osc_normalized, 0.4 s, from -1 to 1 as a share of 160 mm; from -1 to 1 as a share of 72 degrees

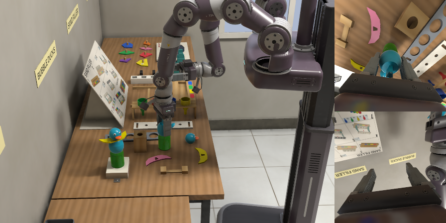R 471 -15 259, 92 39 1, -39 92 0, 84. L 448 150 90, 0 0 -100, 55 -84 0, 55. Base. Camera 177 1563 963, 16 -86 -48, -99 -17 -1

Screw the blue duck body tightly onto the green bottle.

[-0.002, 0.000, 0.001, 0.000, 0.000, 0.000, -0.79, -0.001, -0.004, 0.180, 0.006, 0.006, 0.637, 0.05, 0.000, 0.000, 0.000]
